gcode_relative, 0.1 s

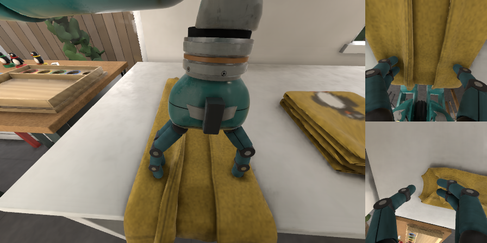R 648 -78 119, 9 13 -99, -96 -25 -12, 42, tips 0 -30 145, 12 29 146, -12 29 147. L 294 -16 20, -16 2 -99, 0 -100 -2, 112, tips 0 65 146, 12 -64 146, -12 -64 146. Base. Head 3 42. Camera 188 5 214, 74 4 -67, 5 -100 0

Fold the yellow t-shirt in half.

T1 G91 G1 X0.0 Y0.0 Z-0.9 A0.0 B0.0 C0.0 S42.6
T2 G91 G1 X0.9 Y0.1 Z9.0 A0.4 B0.5 C0.5 S111.2
